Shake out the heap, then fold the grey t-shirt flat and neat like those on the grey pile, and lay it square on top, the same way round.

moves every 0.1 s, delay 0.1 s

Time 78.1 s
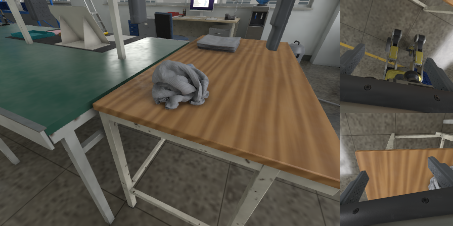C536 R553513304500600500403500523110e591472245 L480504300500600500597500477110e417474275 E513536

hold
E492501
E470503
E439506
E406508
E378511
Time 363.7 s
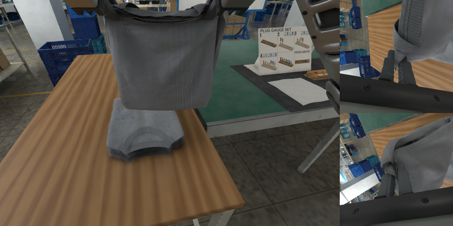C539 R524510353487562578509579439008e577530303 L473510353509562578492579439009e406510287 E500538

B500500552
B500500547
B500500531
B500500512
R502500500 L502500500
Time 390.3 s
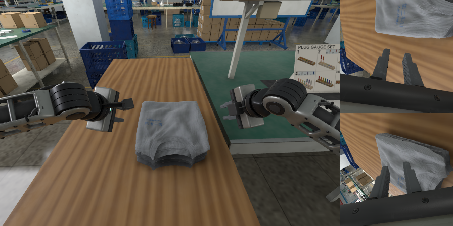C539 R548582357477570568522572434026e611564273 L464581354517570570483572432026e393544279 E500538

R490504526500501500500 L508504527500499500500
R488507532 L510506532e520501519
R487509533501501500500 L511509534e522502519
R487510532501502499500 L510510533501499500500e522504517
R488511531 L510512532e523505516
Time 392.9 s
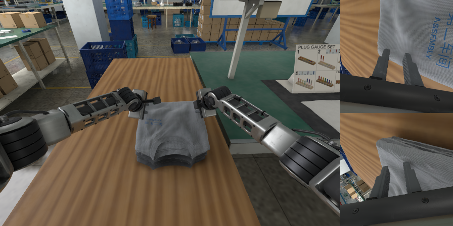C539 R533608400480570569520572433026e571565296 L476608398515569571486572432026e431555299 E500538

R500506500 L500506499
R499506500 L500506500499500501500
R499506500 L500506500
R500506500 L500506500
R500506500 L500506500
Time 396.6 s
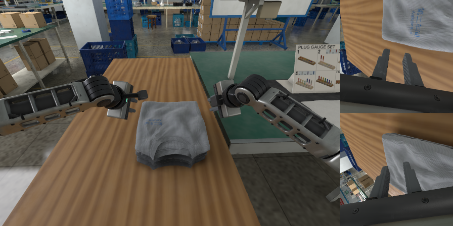C539 R542586372479569569520573434026e600566282 L468585370517569570484572433026e402546287 E500538

R509491475499499500500 L492491474
R510493474 L492493473499501501500
R511494474500499500500 L492495474
R509496478 L493496478
R506498484 L495498483
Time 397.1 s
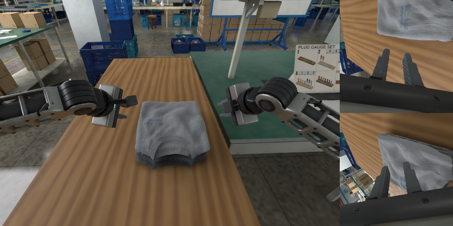C539 R548582359478569569521572434026e610565274 L464581356517570570483572433026e394544280 E500538

R503500492 L497500491
L499500498
hold
R500500500
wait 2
Re502499501 Le499499500
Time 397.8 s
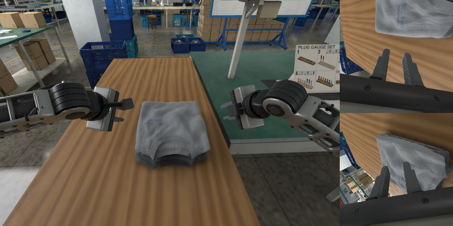C539 R548582357478569569521572434026e611565272 L463581354517570570483572432026e392544278 E500538

R500499500e502501502 Le499500500
R500499500e501504503 Le499503500
Re500506503 L500499500e499506500
Re500508503 Le499507500
Re499509504 L500499500e499508500
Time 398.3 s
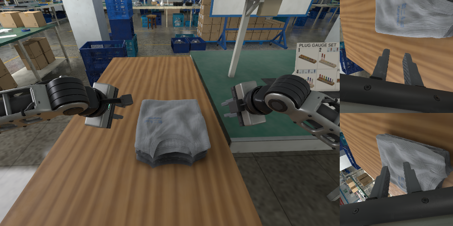C539 R549578357478569569521572434026e612563273 L463577354517570570483572432026e392542279 E500538

Re499510505 Le499509500
Re499511506 Le499510501
R500499500e499512506 Le500511501
Re499511506 Le500511501
Re499511506 Le500510501
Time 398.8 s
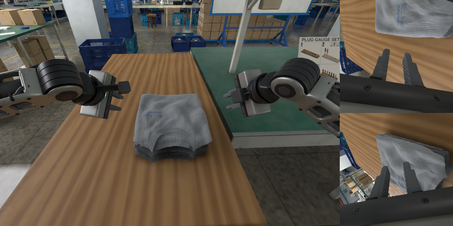C539 R549569357478569569521572434026e611559276 L463569354517570570483572432026e392538279 E500538

Re498512507 Le500511501
Re498512507 Le501512501
Re498512507 Le501512501
Re497512507 Le501512501
Re497511507 Le501512501
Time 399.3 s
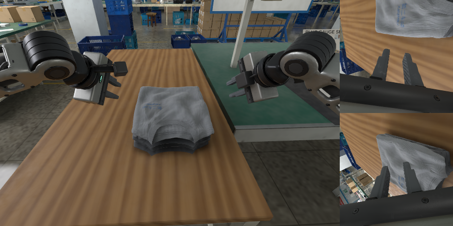C539 R549557357478569569521572434026e610555280 L463557354517570570483572432026e393533280 E500538

Re497511507 Le502512502
Re497511507 Le502512502
Re497511507 Le502512502
Re496511507 Le502513502
Re496511507 Le502512502
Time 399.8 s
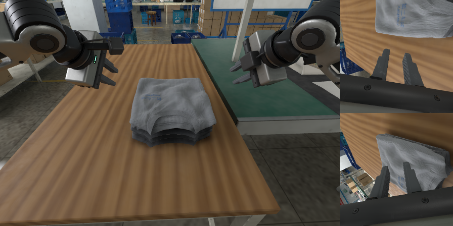C539 R549546357478569569521572434026e608550284 L463546354517570570483572432026e394529282 E500538

Re496510507 Le502511501
R500501500e496510506 Le503511501
Re497508505 Le502509502
Re498506503 L500501500e501507501
Re498504502 Le501506500
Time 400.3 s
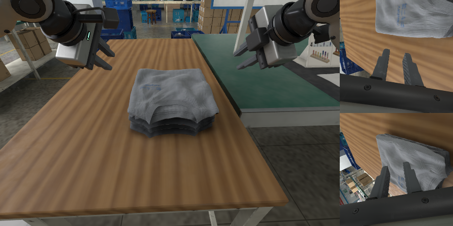C539 R548537357478569569521572434026e606544287 L463536354517570570483572432026e395524282 E500538

hold
Re499503501 Le500503500
hold
hold
hold
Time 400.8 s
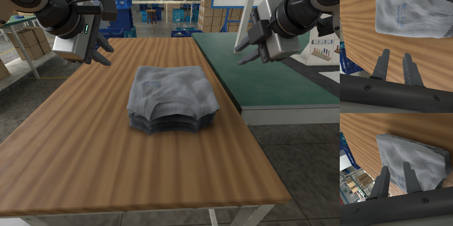C539 R549534357478569569521572434026e606543287 L463534354517570570483572432026e396523283 E500538

hold
R498501504503500501540 L502501504503500499540
R496500509506501502540 L504500508506499498540
R494501513508502502540 L506502513509498498540
R491502516511503502534 L507502517511497498539
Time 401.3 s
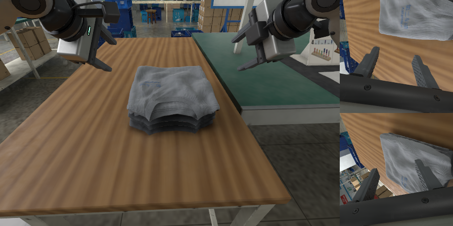C539 R547534360478563574519577439081e605545287 L465534357517564575486577438069e396525283 E500538

R490504518513504503500 L508504519513496498500
R490506518513504503500 L508506518513496498500
R491507517512503503500 L508508517513497497500
R491508517512503503500 L508508517513497497500
R491510517513503503500 L509509517513497498500
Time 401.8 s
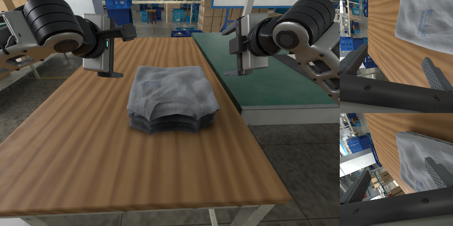C539 R542537370480543588511590458100e603553287 L469537367514543589493590457100e399531286 E500538

R491511516513503503500 L508510517513496498500
R491510516513503503500 L508511517513496498500
R490511516512503503500 L508511516513497498500
R490514515513503503500 L508513516513497498500
R491516514513503502500 L508516515513497499500
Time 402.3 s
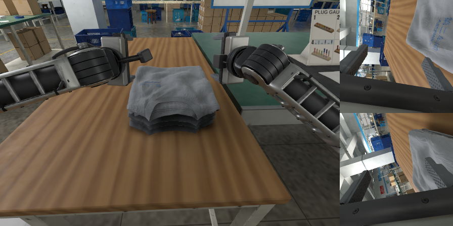C539 R537543378483520596503598480100e597564285 L473543376509521597498598479100e404541290 E500538

R492515511510503502500 L508515511511498499500
R494511507507502501500 L505511507508499499500
R497506503504501500500 L502505504504499500500
hold
L500500500
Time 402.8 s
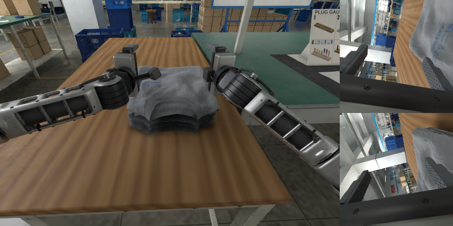C539 R534549382486509599501600491100e593570284 L476548380507509599500600491100e408548291 E500538

hold
L500501500
R500502500 L500503500
R500504500 L500505500
R500506500 L500506500
R500506500 L500506500
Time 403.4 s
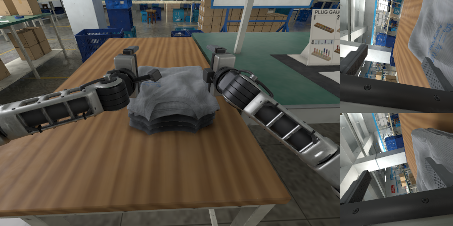C539 R534550382486509599502600491100e593571284 L476550379507509599499600491100e408549291 E500538

R500506501 L500505500e499500500
R500506501 L499505500e499500500
R500506500 L499505500e500501500
R500505500 L500507500
R501506500 L500506500
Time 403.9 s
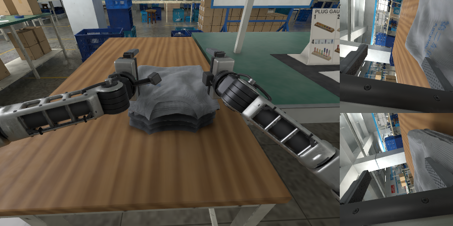C539 R534552382486509599501600491100e593572283 L476552379507509599500600491100e408549291 E500538

R501506500 L500506500501500500500
R501506500501500501500 L500506500
R500506500 L500506500
R500506500500500500500 L500506500
R500505500 L500506500
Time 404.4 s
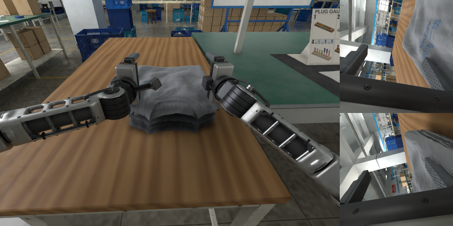C539 R534555382486508599501600492100e593574281 L476556379507508599500600492100e408551290 E500538

R500506500 L500506500
R500506500 L500505500
R500505500 L500505500
R500503500 L500504500
hold
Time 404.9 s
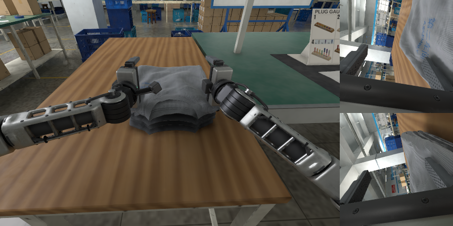C539 R534558382486508599501600492100e593575281 L476558379507508599499600492100e409552290 E500538

hold
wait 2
R500494500 L500494500
R500487501 L499487501
R500481501 L499480502499499500500
R500479502 L500478503
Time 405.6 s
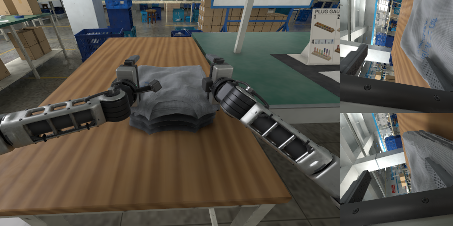C539 R534554382486508599501600492100e593573282 L475555380507508599499600492100e408550291 E500538

R500481506 L501481506
R499487511 L499486511
R499491518 L499490518e506490506
R499493524 L499492524
R499496527 L499496527
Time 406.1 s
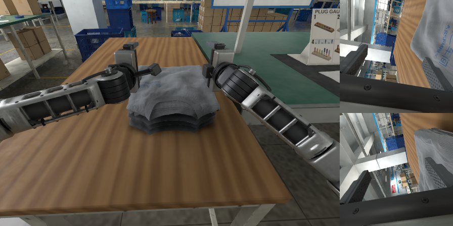C539 R534546388486508599501600492100e590568288 L475546386506509599500600491100e411545294 E500538

R499500528 L499500528
R499502528 L499503528
R499504526 L499505526
R500507519 L499507519
R500510510 L500510510
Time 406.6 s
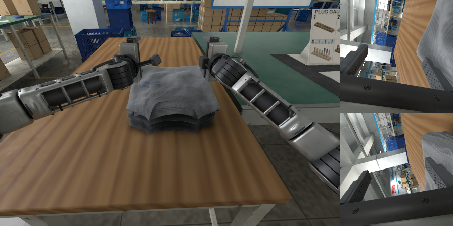C539 R533547402486508599501600492100e582564293 L475547400506509599500600491100e418545297 E500538

R500516504 L500516504
R500522501 L500521501
R500522500 L500521500
R500516500500501500500 L500517499
R500509500 L500509500
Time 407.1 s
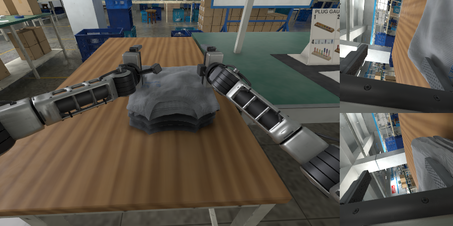C539 R533557404486508599501600492100e580569291 L474556402506509599500600491100e420550296 E500538

R500504500 L500504500
hold
hold
hold
hold
R500494500 L500494500e498492501
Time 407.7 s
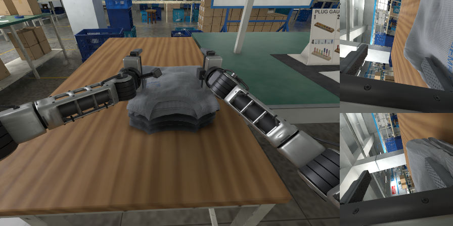C539 R533558404486508599501600492100e580569291 L475558402506509599500600491100e420551296 E500538

R500487500 L500487501
R500480501500499499500 L500480501
R500478503 L501479502500501500500
R500480505 L501480505
R500486509 L500485510
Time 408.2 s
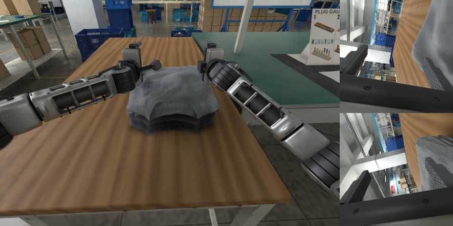C539 R533550405486509599502600492100e581564294 L475550403507509599500600491100e420545298 E500538

R499490517 L500490517
R498493525 L500492524
R498496528 L500496528
R498499527 L500499528
R498502527 L500501527
